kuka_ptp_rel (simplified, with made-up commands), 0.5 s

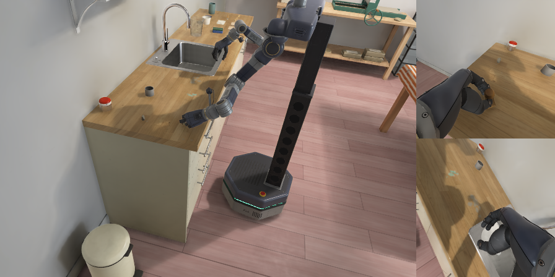R joints 46 36 -66 113 36 -85 -4, 460 -109 1036, 6 -7 -100, 76 65 0, 32, tips 15 23 125, 24 70 125, 6 70 125, -10 40 66, -22 39 59. L joints 11 32 85 90 24 -90 -28, 386 512 955, 56 -43 -71, -61 -79 0, 10, tips 15 -32 124, 24 -54 125, 6 -60 124, -10 -41 60, -22 -40 54. Torso joints 698. Camera -134 1570 1805, 27 -72 -64, -91 -40 7

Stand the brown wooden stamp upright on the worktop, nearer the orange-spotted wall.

L: PTP_REL {A1 -1.63, A2 0.47, A3 -6.03, A4 2.39, A5 -10.82, A6 2.03, A7 4.67}
L: GRIP(0.0)
